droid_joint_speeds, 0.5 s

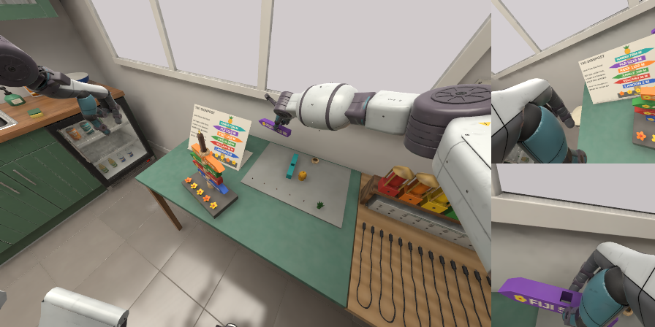R joints 103 15 -111 68 54 -56 115, 941 7 244, 22 30 -93, 81 -59 1, 11, tips 21 37 153, 25 80 155, 9 55 79. L joints 101 100 -78 120 77 -68 33, 509 567 446, 0 0 -100, -98 -17 0, 26, tips 22 -26 153, 22 -90 155, 9 -54 92. Torso joints 548. Base. Head 12 46. Camera 134 17 749, 68 15 -71, 22 -98 0

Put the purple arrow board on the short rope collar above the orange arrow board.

[0.28, 0.07, 0.10, 0.31, 0.16, -0.27, -0.02, 1.00, 0.000, 0.000, 0.000, 0.000, 0.000, 0.000, 0.000, 0.000, 0.000, 0.00, 0.00, 0.00, 0.00, 0.00, 0.00, 0.00, 0.79, 0.000, 0.000, 0.000, 0.000, 0.000, 0.000, 0.000, 0.000, 0.000, 0.000, 0.000, 0.000, 0.000, 0.00, 0.00]
